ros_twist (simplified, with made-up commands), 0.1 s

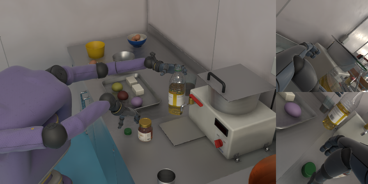R 500 241 61, 0 1 -100, 63 78 1, 72, tips 17 -4 106, 26 83 107, 7 83 107. L 618 575 176, 51 -86 -1, -86 -51 0, 83, tips 17 23 97, 26 -104 100, 7 -104 100. Camera 1016 -771 978, -35 76 -55, 92 39 -4

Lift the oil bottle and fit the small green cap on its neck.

right_twist: {linear: {x: -0.011, y: 0.000, z: -0.072}, angular: {x: 0.00, y: 0.00, z: 0.00}}
right_gripper: {position: 0.064}
right_thumb: {thumb_x: 0.000, thumb_y: 0.032, thumb_z: 0.010}
right_index: {index_x: 0.000, index_y: 0.027, index_z: 0.001}
right_middle: {middle_x: 0.000, middle_y: 0.057, middle_z: 0.001}
left_twist: {linear: {x: 0.057, y: -0.117, z: -0.013}, angular: {x: 0.00, y: 0.00, z: 0.00}}
left_gripper: {position: 0.083}
left_thumb: {thumb_x: 0.000, thumb_y: 0.000, thumb_z: 0.000}
left_index: {index_x: 0.000, index_y: 0.000, index_z: 0.000}
left_middle: {middle_x: 0.000, middle_y: 0.000, middle_z: 0.000}
